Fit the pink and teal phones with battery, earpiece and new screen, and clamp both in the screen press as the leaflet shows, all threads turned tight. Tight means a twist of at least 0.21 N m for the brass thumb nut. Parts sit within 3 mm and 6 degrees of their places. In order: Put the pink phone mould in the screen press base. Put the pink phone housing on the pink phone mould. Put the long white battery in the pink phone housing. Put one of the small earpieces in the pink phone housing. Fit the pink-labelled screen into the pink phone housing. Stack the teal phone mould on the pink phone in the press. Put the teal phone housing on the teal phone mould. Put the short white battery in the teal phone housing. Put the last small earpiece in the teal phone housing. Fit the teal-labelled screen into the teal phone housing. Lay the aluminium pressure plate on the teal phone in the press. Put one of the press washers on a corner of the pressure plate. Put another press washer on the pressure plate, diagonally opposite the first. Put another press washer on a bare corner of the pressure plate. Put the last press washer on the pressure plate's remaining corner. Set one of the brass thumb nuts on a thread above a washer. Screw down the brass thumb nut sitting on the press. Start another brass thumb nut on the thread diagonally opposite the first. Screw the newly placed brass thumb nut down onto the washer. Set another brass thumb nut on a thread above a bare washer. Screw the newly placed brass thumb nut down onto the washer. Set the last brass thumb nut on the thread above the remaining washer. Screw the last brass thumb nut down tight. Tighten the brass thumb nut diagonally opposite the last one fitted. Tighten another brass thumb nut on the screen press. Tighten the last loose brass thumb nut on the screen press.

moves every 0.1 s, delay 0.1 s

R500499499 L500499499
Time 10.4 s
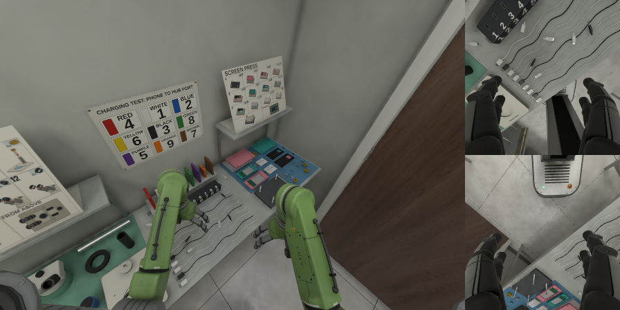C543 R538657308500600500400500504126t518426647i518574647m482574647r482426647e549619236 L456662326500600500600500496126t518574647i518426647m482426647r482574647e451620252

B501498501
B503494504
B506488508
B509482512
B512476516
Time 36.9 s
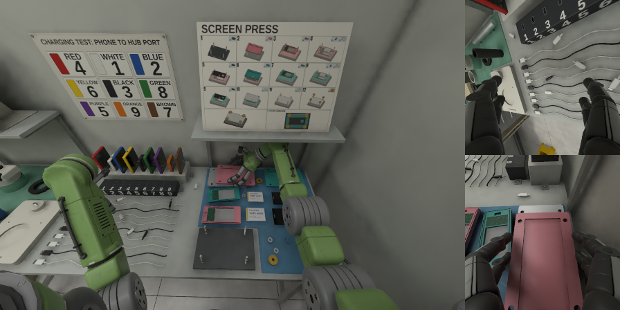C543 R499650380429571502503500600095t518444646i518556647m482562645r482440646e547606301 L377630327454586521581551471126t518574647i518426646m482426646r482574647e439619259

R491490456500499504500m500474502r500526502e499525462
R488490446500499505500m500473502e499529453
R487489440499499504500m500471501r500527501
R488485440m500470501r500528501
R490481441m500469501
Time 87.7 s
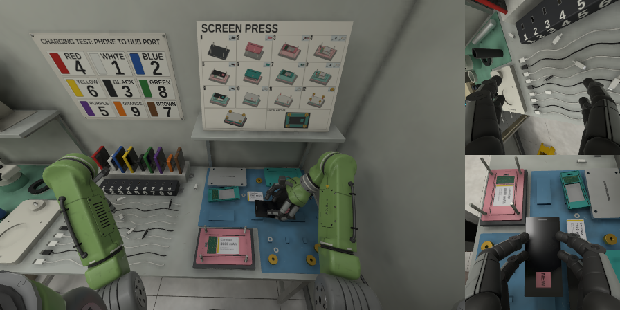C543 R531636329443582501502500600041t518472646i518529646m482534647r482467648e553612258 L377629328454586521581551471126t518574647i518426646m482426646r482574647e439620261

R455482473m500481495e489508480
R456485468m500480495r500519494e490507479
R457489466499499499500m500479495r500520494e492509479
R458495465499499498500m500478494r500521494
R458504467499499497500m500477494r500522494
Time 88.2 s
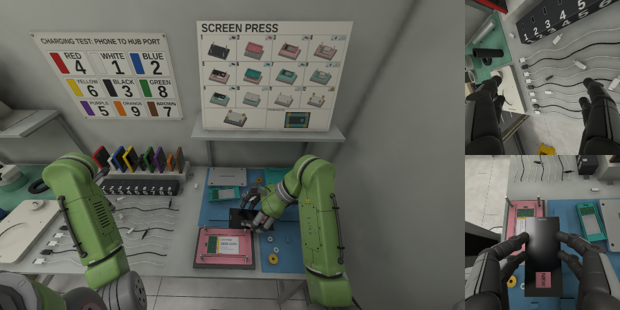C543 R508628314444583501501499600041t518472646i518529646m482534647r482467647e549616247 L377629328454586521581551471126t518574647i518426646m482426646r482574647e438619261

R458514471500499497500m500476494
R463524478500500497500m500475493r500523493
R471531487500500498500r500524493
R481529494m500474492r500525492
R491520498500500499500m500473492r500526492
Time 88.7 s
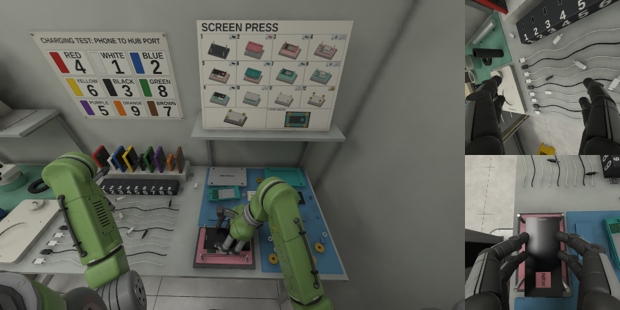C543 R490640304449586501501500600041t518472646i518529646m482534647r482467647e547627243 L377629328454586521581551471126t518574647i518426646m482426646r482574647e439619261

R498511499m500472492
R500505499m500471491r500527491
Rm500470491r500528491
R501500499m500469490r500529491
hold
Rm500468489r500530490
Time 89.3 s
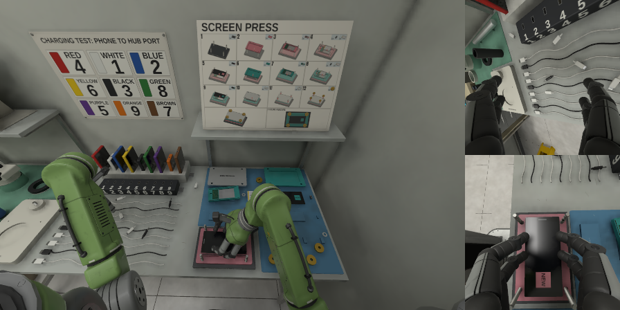C543 R490644304449586501501500600041t518472646i518529646m482534647r482467647e547629243 L377629328454586521581551471126t518574647i518426646m482426646r482574647e439619261

Rm500467489r500531490
Rm500466488r500532489
Rm500465488
R500500499499500499500m500465487r500533488
R500500498498500496500m500464487r500534488
R500501498498500494500m500463486
R500501498498500494500m500462486r500535487
R500502499499500495500m500462485r500536486
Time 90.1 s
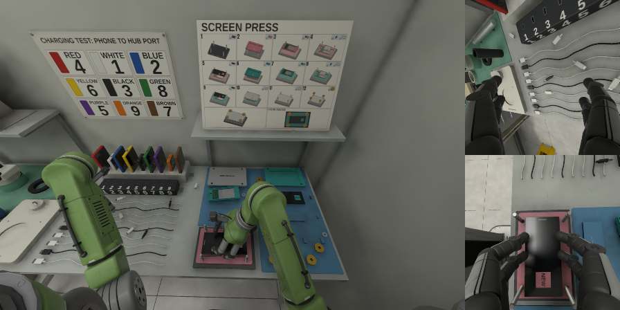C543 R490644304455589498501503600041t518472646i518529646m482534647r482467647e546626244 L377629328454586521581551471126t518574647i518426646m482426646r482574647e439619261

R500502499499500497500m500461485r500537486
R500502499e500495499
Rm500460484r500538485e501494498
Rm500459484
Rr500539485
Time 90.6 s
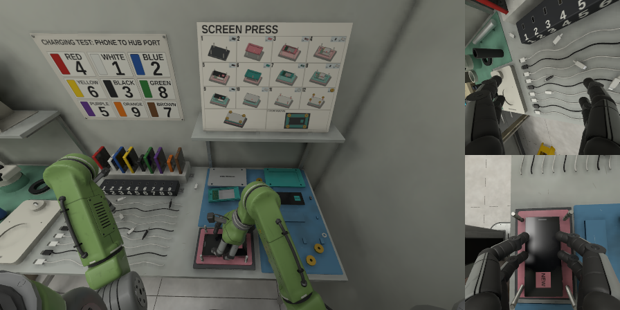C543 R489647304458591497501504600041t518472646i518529646m482534647r482467647e546625244 L377630328454586521581551471126t518574647i518426646m482426646r482574647e439620261

Rr500540485
Rr500540484
Rr500541484
hold
R501499499500500499500
R501501499
R501504499
R500505500
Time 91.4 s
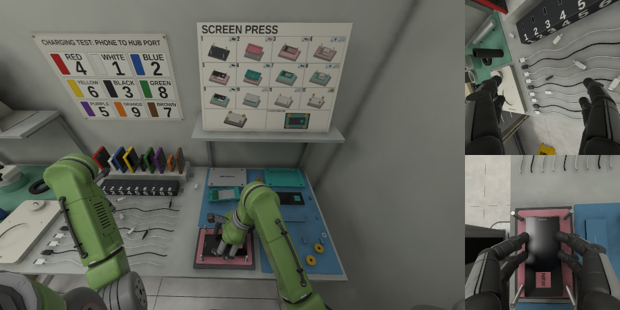C543 R490647304459591497501504600041t518472646i518529646m482534647r482467647e546626244 L377630328454586521581551471126t518574647i518426646m482426646r482574647e439620261

R499503501
R499501500501500501500
R500501499502500502500
R502501498503500503500
R503501498502500503500
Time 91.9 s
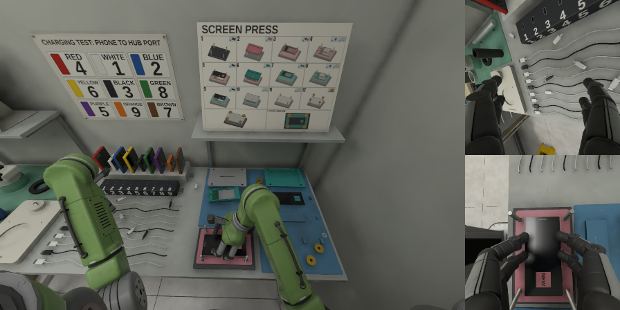C543 R489649304456590499501501600041t518472646i518529646m482534647r482467647e547628243 L377630328454586521581551471126t518574647i518426646m482426646r482574647e439620261

R502500498
hold
hold
R500500499501500500500m500482496r500517496
Rm500509500r500491500
Rm500510500r500490500
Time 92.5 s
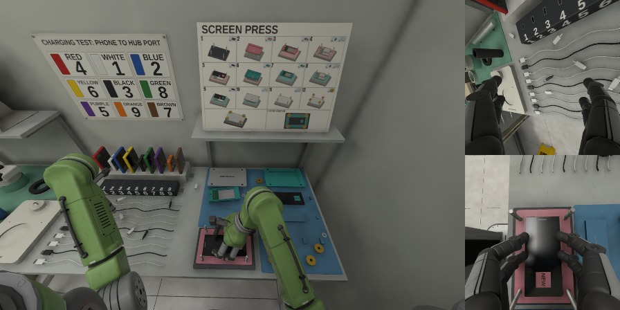C543 R489649304455589501501500600041t518472646i518529646m482534647r482467647e547629242 L377630328454586521581551471126t518574647i518426646m482426646r482574647e439620261

R501500499
Rm500510500r500491500
Rm500503500r500499500
Rm500499499
Rm500497499r500503499
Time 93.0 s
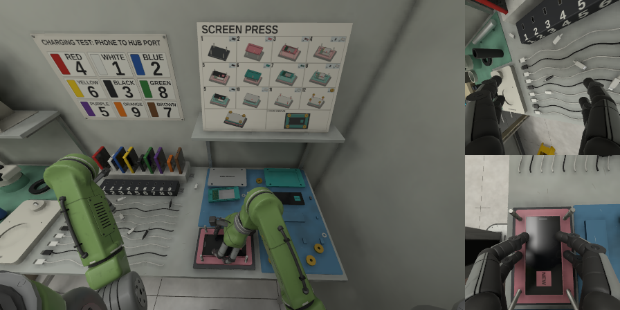C543 R490649304455589501501500600041t518472646i518529646m482543647r482457647e547629242 L377630328454586521581551471126t518574647i518426646m482426646r482574647e439620261

hold
Rm500498500
Rm500499500
hold
R501498499t500493500i500507500m500495500r500505500
R503494500t500487500i500513500m500501500r500499500
R507488503500500501500t500483500i500517500m500507500r500493500
R517483511500500503500t500482500i500518500m500514500r500486500
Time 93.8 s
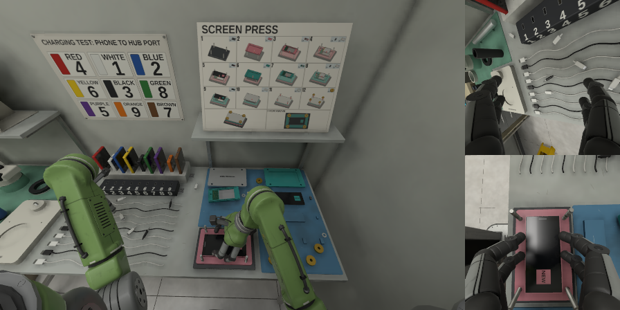C543 R491647305455589501501500600064t518460647i518540647m482541647r482459646e547627242 L377630328454586521581551471126t518574647i518426646m482426646r482574647e439620261

R529480519500500504500t500482500i500519500m500517500r500483500
R539483527500500506500t500482500i500519500m500518500r500482500
R545489531500500508500t500486501i500518500m500517500r500483500
R548496534500500509500t500488500r500488500e506494521
R548501535501501509500e509498527
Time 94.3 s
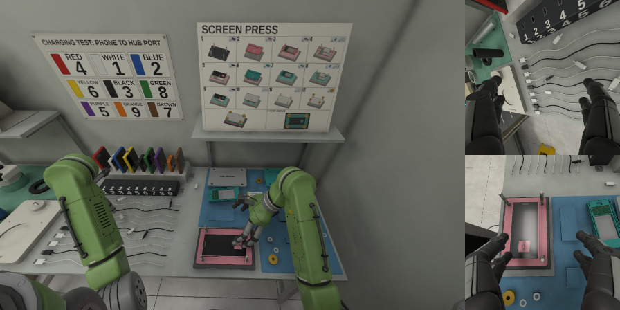C543 R510639319444583500501501600117t518434647i518567647m482567647r482433647e549621250 L377630328454586521581551471126t518574647i518426646m482426646r482574647e439620261

R546505537501501509500
R545508538501500509500t500500499
R543511539501500508500e518491535
R541512541501501507500
R539511543501501506500
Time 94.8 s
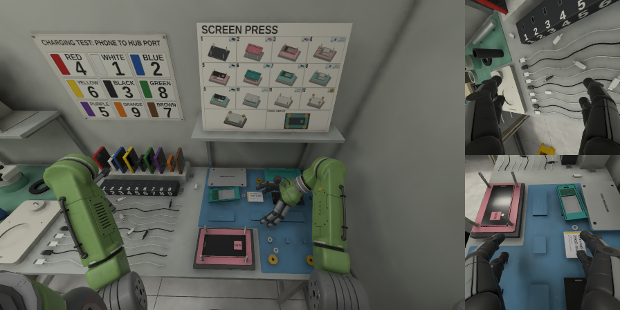C543 R533644340431572500501501600121t518432646i518569647m482568647r482431647e557618267 L377630328454586521581551471126t518574647i518426646m482426646r482574647e439620260

R537511545501501504500
R534508547501501502500
R531506549501501501500
R528503551501501499500t500500501
R525501552501501497500
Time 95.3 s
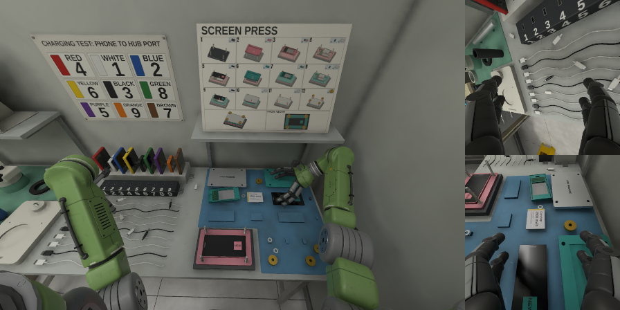C543 R551649365427568499500501600121t518432646i518569647m482568647r482431647e570610293 L377630328454586521581551471126t518574647i518426646m482426646r482574647e439620260

R520501546502501496500
R515503538502502495500
R509505523
R503505511501501497500
R500505504e499502503
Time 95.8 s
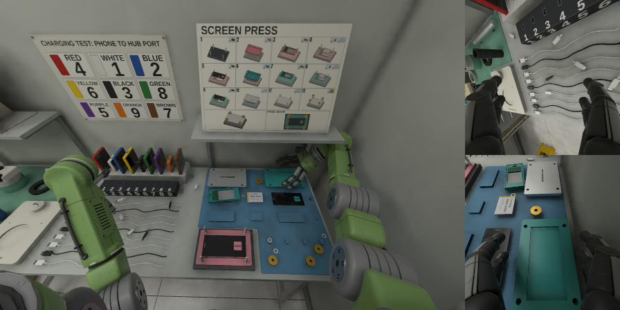C543 R558651381429571500501501600121t518432647i518569647m482568647r482431647e576597309 L377630327454586521581551471126t518574647i518426646m482426646r482574647e439620260

hold
hold
hold
hold
hold
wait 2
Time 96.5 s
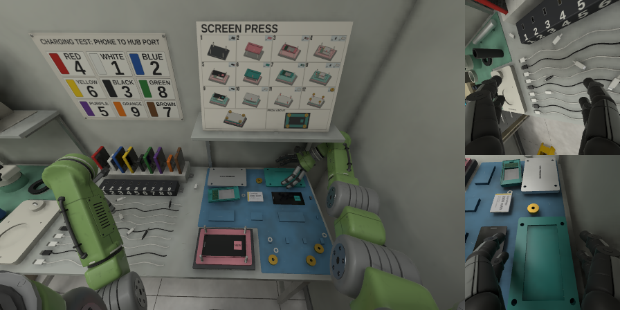C543 R558650382430572501501500600121t518432647i518569647m482568647r482431647e575598309 L377629327454586521581551471126t518574647i518426646m482426646r482574647e438620260

R499499498
hold
hold
R499499498
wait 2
R500501499
R500503498
R499506498501500499500
R499507498
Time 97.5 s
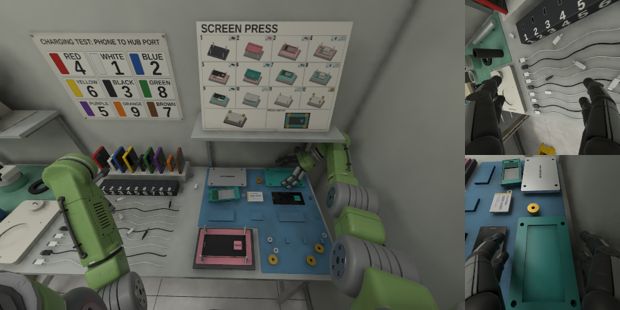C543 R558651382430572501501500600121t518432647i518569647m482568647r482431647e575599309 L377629327454586521581551471126t518574647i518426646m482426646r482574647e438620260

R499506498
R500504499500501500500
hold
hold
R500499498
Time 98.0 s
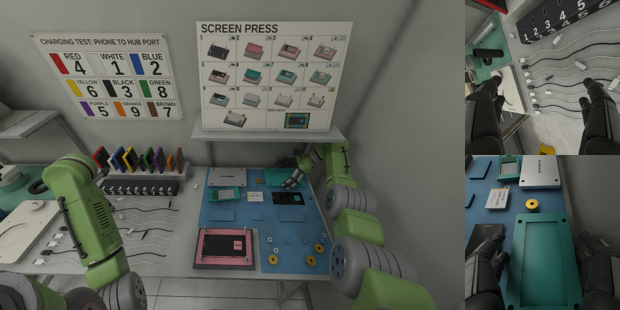C543 R558654382431572502502500600121t518432647i518569647m482568647r482431647e575600308 L377629327454586521581551471126t518574647i518426646m482426646r482574647e438620260

hold
Rt500502500i500498500m500498500r500502500
Rt500508500i500492500m500492500r500508500
Rt500511500i500489500m500489500r500511500
Ri500493500m500493500r500507500
Rt500505501i500489502m500487502r500512502
Rt500517502i500469502m500466502r500534502
